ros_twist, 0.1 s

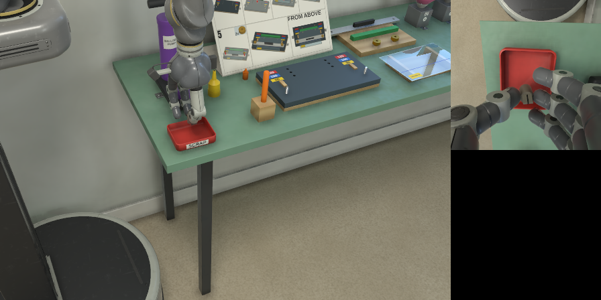R 407 -106 83, -1 1 -100, 9 100 0, 15, tips 0 -19 175, 30 17 177, 0 19 178, -30 15 177. Base. Camera 27 -953 792, 37 65 -67, 88 -47 3

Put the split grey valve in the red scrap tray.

twist: {linear: {x: -0.003, y: -0.002, z: -0.005}, angular: {x: 0.00, y: 0.00, z: 0.00}}
gripper: {position: 0.000}
thumb: {thumb_x: 0.000, thumb_y: 0.000, thumb_z: 0.000}
index: {index_x: 0.000, index_y: 0.000, index_z: 0.000}
middle: {middle_x: 0.000, middle_y: 0.000, middle_z: 0.000}
ring: {ring_x: 0.000, ring_y: 0.000, ring_z: 0.000}
cmd_vel: {linear: {x: 0.000, y: 0.000}, angular: {z: 0.00}}
